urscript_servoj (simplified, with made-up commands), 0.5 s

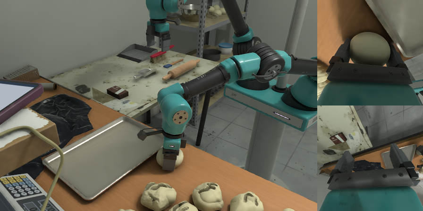R joints -8 21 96 -22 67 17, 589 -302 1119, 0 0 -100, 0 100 0, 94. L joints -13 73 42 -19 66 -22, 848 81 866, 7 -6 -100, -67 -74 0, 85. Camera 1329 621 1483, -55 -68 -49, -78 63 0
right: servoj([-0.1437, 0.3664, 1.6797, -0.3768, 1.1743, 0.3044])
right: rq_move(0)
left: servoj([-0.2334, 1.2670, 0.7394, -0.3232, 1.1495, -0.3797])
left: rq_move(24)

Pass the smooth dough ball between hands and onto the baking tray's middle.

left: rq_move(39)
